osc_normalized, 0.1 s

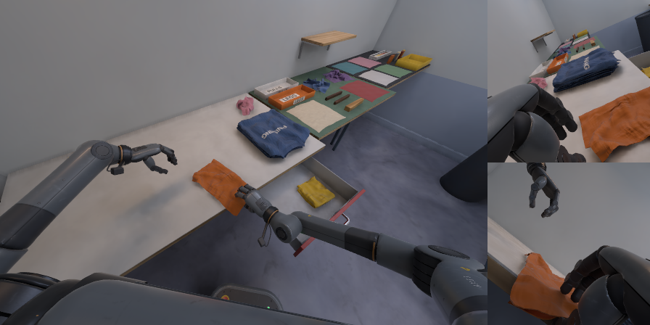R 469 72 812, 45 55 -70, 44 55 71, 30, tips 17 23 123, 26 69 125, 6 69 124, -15 69 121. L 494 361 946, 11 -34 -93, -86 44 -26, 29, tips 17 -24 124, 26 -69 125, 6 -69 124, -15 -69 121. Base. Head 9 49. Camera 127 12 1437, 65 10 -75, 15 -99 0

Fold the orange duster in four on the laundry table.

[-0.004, -0.005, 0.000, -0.011, 0.007, 0.000, 0.54, 0.000, 0.012, 0.002, -0.001, -0.011, 0.000, 0.000, -0.011, 0.000, 0.001, -0.016, 0.000, 0.000, 0.000, 0.000, 0.000, 0.000, 0.000, 0.40, 0.000, 0.000, 0.000, 0.000, 0.000, 0.000, 0.000, 0.000, 0.000, 0.000, 0.000, 0.000, 0.000, 0.000, 0.000, 0.000, 0.000]
